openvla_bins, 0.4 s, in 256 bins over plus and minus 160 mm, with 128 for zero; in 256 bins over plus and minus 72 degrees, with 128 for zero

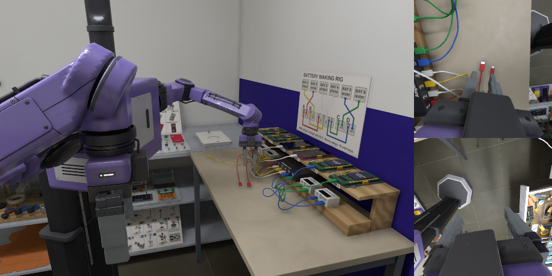R -126 132 390, 1 95 30, 21 29 -93, 94. L 185 109 1154, -1 100 6, -100 -1 6, 29. Base. Camera 556, -1 -95 -30

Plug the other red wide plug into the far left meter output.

128 128 128 128 128 128 255 129 180 143 128 124 127 78 128 128 128
